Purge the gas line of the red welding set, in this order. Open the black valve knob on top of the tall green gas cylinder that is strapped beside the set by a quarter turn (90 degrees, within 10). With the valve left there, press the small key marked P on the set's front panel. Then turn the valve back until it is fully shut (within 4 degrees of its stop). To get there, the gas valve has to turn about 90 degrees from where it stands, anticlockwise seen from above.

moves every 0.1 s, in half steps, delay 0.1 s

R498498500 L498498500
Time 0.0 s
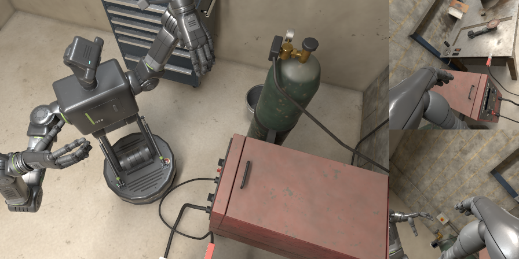C564 R413675333563499577574473439096t515488623i521606624m504606625r487607622l472604602e341758306 L495668391500600499454501589096t515512623i521394624m504394625r487393622l472396602e482687450

R498494502 L498494502
R498482502e490480504 L498480502e498482504
R498464504e484462506 L498464502e498466506
R496450502e484448508 L496450502e498452504
R498446500e490444506 L498444502e496450494
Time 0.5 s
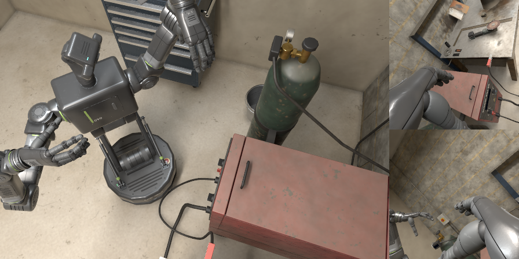C564 R413669333563499577574473439096t515488623i521606624m504606625r487607622l472604602e340753307 L495663391500600499454501589096t515512623i521394624m504394625r487393622l472396602e481683450

R500444498e492442506 L498442500e498450490
R500450498e494448506 L500450496e502454494
R500452496e494452504 L502452496e502456498
R500454496e494454504 L502454498e502456500
R500454498e494452502 L500454498e502456500
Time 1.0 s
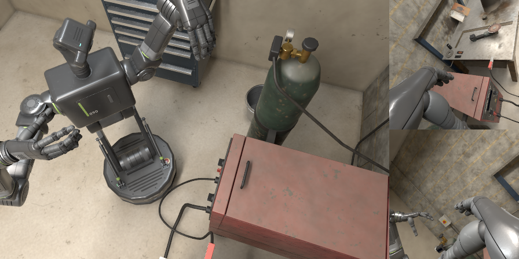C564 R413656333563499577574473439096t515488623i521606624m504606625r487607622l472604602e338739308 L495649391500600499454501589096t515512623i521394624m504394625r487393622l472396602e481670449

R500460500e492460502 L498460498e500456508
R500472500e492470502 L500472500e506466516
Re492486500
L500496502
hold
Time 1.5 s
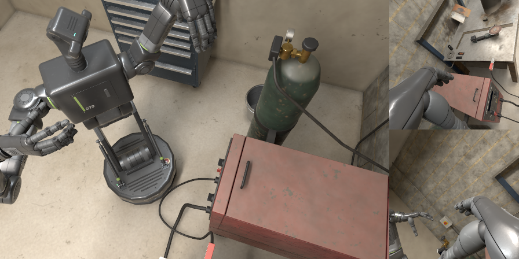C564 R413649332563499577574474439096t515488623i521606624m504606625r487607622l472604602e336730309 L495643391500600499454501589096t515512623i521394624m504394625r487393622l472396602e482661451

hold
hold
L500500502
L516508510498496500500
L536518520496492502500
L560530534494488502500
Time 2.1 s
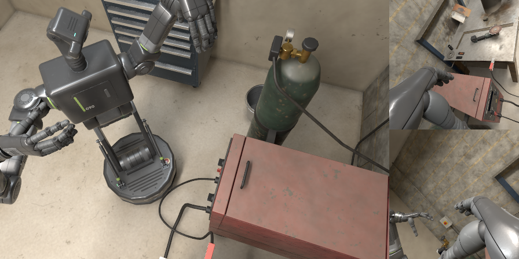C564 R413649332563499577574474439096t515488623i521606624m504606625r487607622l472604602e336730309 L496643391500600499454501589096t515512623i521394624m504394625r487393622l472396602e482662452

L574538544490486502500
L584544552488482504500
L586546554488478504500e536554562
L586548554486474504500e526552564
L584548554486474504500e524556562
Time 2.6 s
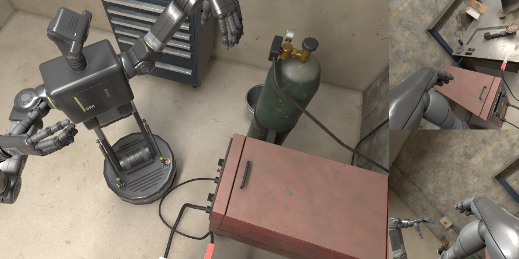C564 R413649333563499577574474439096t515488623i521606624m504606625r487607622l472604602e336730309 L515654402498599490441507581096t515512623i521394624m504394625r487393622l472396602e493673465

L582548556484474506500e528562552
L582548556484472506500
L584550556484470504500
L584548556484470504500
L584550556484470504500
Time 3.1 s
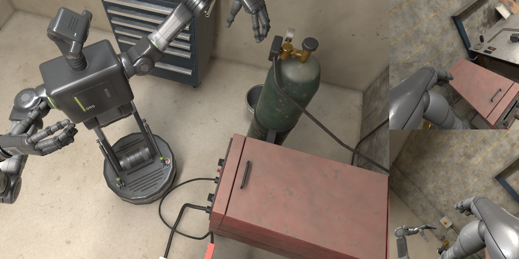C564 R413649333563499577574474439096t515488623i521606624m504606625r487607622l472604602e336730309 L538667416497597475423513562096t515512623i521394624m504394625r487393622l472396602e500690478

L582550556484470506500
L580550556484470506500
L582550556486472504500
L584550552486474504500
L586548552486474504500
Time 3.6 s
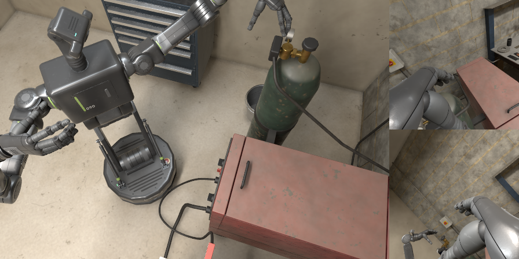C564 R413649333563499577574474439096t515488623i521606624m504606625r487607622l472604602e336730309 L560681430500592460409516537096t515512623i521394624m504394625r487393622l472396602e507708482

L586548550488474504500
L586546544490476504500
L582540536490480502500
L578534528492484502500
L568526520494488500500
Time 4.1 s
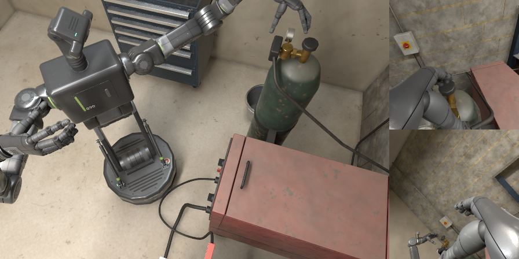C564 R413649333563499577574474439096t515488623i521606624m504606625r487607622l472604602e336731309 L584693442506587451402515515096t515512623i521394624m504394625r487393622l472396602e510717481

L558520512496492500500
L546514504
L536508502
L520502500500498498500
hold
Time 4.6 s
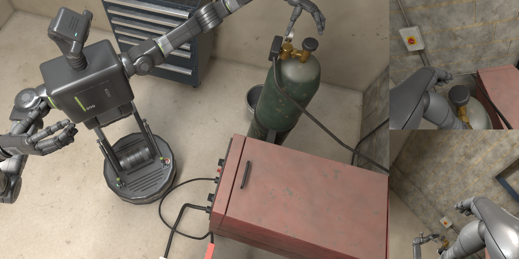C564 R413649333563499577574474439096t515488623i521606624m504606625r487607622l472604602e336731309 L599699445508585448402515509096t515512623i521394624m504394625r487393622l472396602e510710478

hold
hold
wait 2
L494496498
L494496496
hold
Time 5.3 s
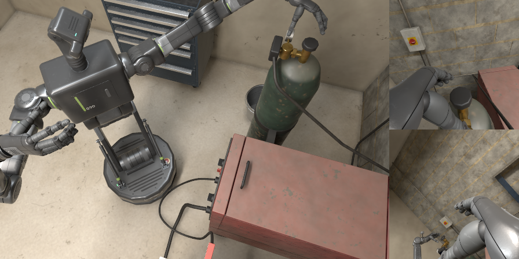C564 R413649333563499577574474439096t515488623i521606624m504606625r487607622l472604602e336731309 L600699445509585448402515509096t515512623i521394624m504394625r487393622l472396602e510710478

L496498498
hold
hold
L512508490t500498501i500502501m500502500r500502500l500501501
R498502498 L526520482t500493501i500507501m500508500r500508500l500505503
R506520498504502502500 L530530480t500489501i500511501m500512500r500512500l500508504
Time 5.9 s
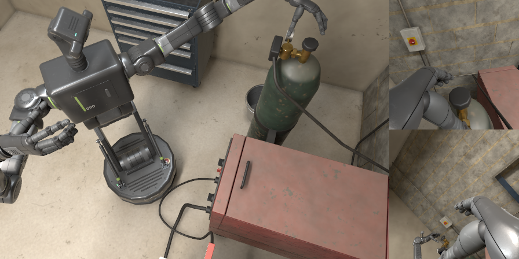C564 R413649333563499577574474439096t515488623i521606624m504606625r487607622l472604602e336731309 L600700444509585448402515509096t515512623i521395624m504394625r487393622l472396602e510710478

R516544498510504504500 L524534484500500500500t500488500i500513500m500512500r500512500l500508504
R526568498514506506500 L514534490t500488500i500511500m500512500r500512500l501508504
R532586500518506508500 L504528494t500488500i500512500m500512500r500512500l501507503
R536598502524508510500 L498516498t500486500i500512500m500512500r500512500l501510502
R538604502526510512500 Lt500487500i500512500m500512500r500512500l500512501
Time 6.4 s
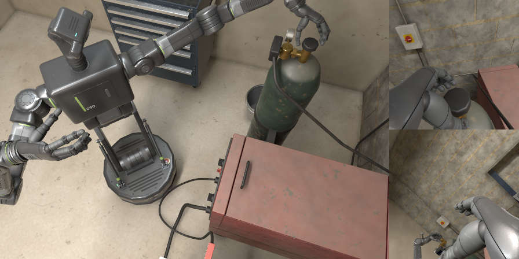C564 R419662332566495575573482434096t515488623i521606624m504606625r487607622l472604602e332740310 L606709441508585448401515509067t515494624i521413625m504412625r488412622l473408608e512712476

R538608502528510514500 Lt500489500i500512500m500512500r500512500l499511500
R538608502530510514500 Lt500501500i500501500m500500499r500505500
R538608502532512516500 L496498498t500487499i500507499m500502499
R538606502532512516500 Lt502472495i499514498m500506498
R536604502534512516500 Lt503462490i499520496m500510498
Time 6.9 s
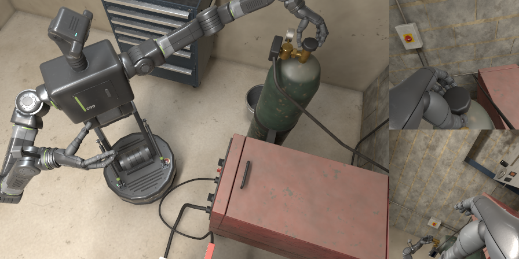C564 R430690333574485565567510426096t515488623i521606624m504606625r487607622l472604602e325754313 L606709441508585448402515509055t515489625i521419626m504419625r488425622l472422609e512713476

R536602502534514516500 Lt503464491
R536600502534514518500 Lt503463490i500523496m501513498r500502500l500503500
R538598504534512516500
R536598502534512516500 L498498500502492500500i499524496m501514497
R534596502534514516500 L496498498502482500500
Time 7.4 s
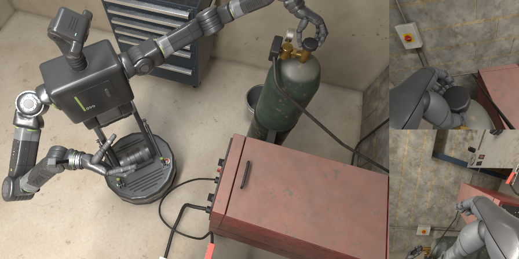C564 R440716333584478550555541427096t515488623i521606624m504606625r487607622l472604602e327768318 L606709441508585448401515509052t516486624i522419626m504419626r488426622l472424609e512713476

R532594502534514518500 L496498498500472500500
R534594504534514518500 L496500498500466500500
R534592504534512516500 L496500500500460498500
R534592504534512516500 L496500500500458498500
R534592504534514516500 L496498498500458498500t507464490r500501500
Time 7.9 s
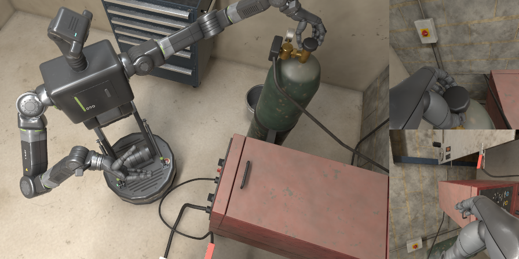C564 R450741334592478533538569438096t515488623i521606624m504606625r487607622l472604602e335782326 L606709441519586452402514486052t513485624i522419626m505418626r487426622l472425609e513720478

R534592506534514516500 L496498498500458498500
R534592506534512516500 L496500500500458498500
R534594504534512516500 L496498500502458498500
R536596504534514516500 L496498498502456498500
R536596504534514518500 L496498498500456498500
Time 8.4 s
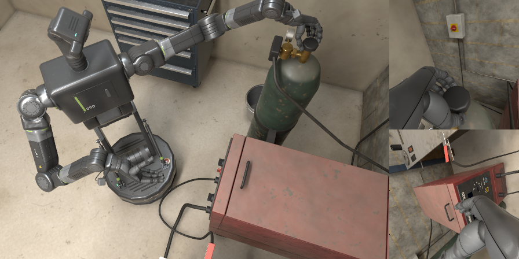C564 R459765334597484516521589459096t515488623i521606624m504606625r487607622l472604602e342793337 L605709440535585462413514453052t514486624i522419626m505419626r487427622l472425609e513722477

R538598504534512518500 L496498500500458498500e500464490
R540598504534512516500e528508514 L496498500502458500500
R540602506534512516500e522490490 L496498498502458500500
R540602502532514516500e524478478 L496498498502456498500t507463490
R542602500530512514500e534490496 L496498500502458498500
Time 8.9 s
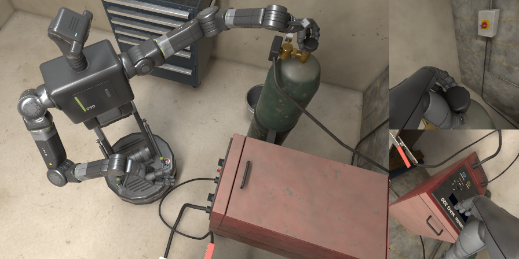C564 R470792335600496502504599487096t515488623i521606624m504606625r487607622l472604602e350797342 L605709440546586477435514425052t514486624i522419626m505419626r487427622l472425609e512712475

R544602500530512514500e544504516 L496498500502458500500
R544600500528510514500e550508526 L498498500500458500500
R544596500526508512500 L498498500500456500500
R544588498522508510500 L498498500502458498500
R542580496516508510500 L496498500502462500500
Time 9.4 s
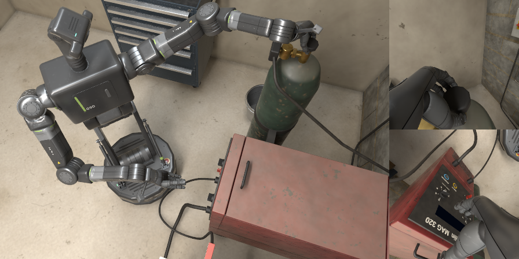C564 R482820334599509492493599513096t515488623i521606624m504606625r487607622l472604602e361797345 L606709440551586494465514407052t515486624i522419626m504420626r487427622l472425609e512700464

R538566496510504506500e552482504 L496498500502466500500
R534556494e546472490 L496498502502470500500
R528542492e540468486 L496498502502476500500
R522528494e536472490 L496498502500482500500
R510512496e522484494 L496498502500488500500t508462489
